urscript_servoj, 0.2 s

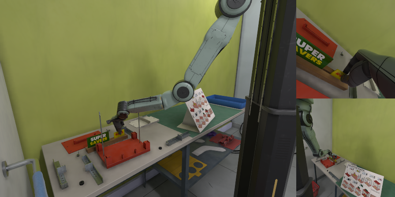R joints 2 21 56 -46 -56 62, 683 -149 64, -1 -22 -98, 67 -73 16, 0, tips 19 44 149, 23 61 150, 8 52 83, -13 49 74. Torso joints 831. Base. Camera 287 761 528, 19 -95 -24, -98 -19 -2
servoj([0.0422, 0.3747, 0.9829, -0.7997, -0.9837, 1.0740])
rq_move(255)
set_thumb([0.019, 0.044, 0.149])
set_index([0.023, 0.061, 0.150])
set_middle([0.008, 0.052, 0.083])
set_ring([-0.013, 0.049, 0.074])
set_torso([0.831])
set_base([0.000, 0.000, 0.0000])

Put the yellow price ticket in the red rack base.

servoj([0.0285, 0.3120, 1.1483, -0.7572, -1.0494, 1.0174])
rq_move(254)
set_thumb([0.020, 0.056, 0.145])
set_index([0.024, 0.056, 0.147])
set_middle([0.008, 0.052, 0.080])
set_ring([-0.013, 0.049, 0.072])
set_base([0.000, 0.000, 0.0004])
